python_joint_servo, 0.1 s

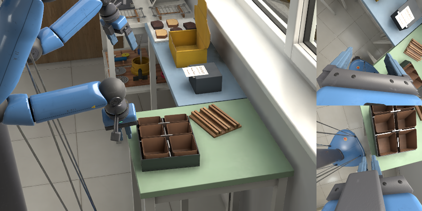R joints 7 -37 130 20 -83 -81, 258 -161 932, 22 32 -92, 94 -31 12, 16. L joints 12 -7 125 0 -97 -166, 437 291 1006, 34 7 -94, 42 -90 8, 94. Torso joints 803. Base. Camera -137 -1320 1816, 34 77 -54, 91 -42 -3
right.servo_j([0.130, -0.648, 2.276, 0.356, -1.443, -1.420])
right.gripper.move(0.016)
left.servo_j([0.207, -0.130, 2.177, -0.001, -1.693, -2.895])
left.gripper.move(0.094)
torso.move(0.803)
base.move(0.000, 0.000, 0.000)

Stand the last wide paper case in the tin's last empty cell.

right.servo_j([0.144, -0.656, 2.283, 0.358, -1.447, -1.433])
left.servo_j([0.205, -0.130, 2.176, -0.002, -1.693, -2.893])
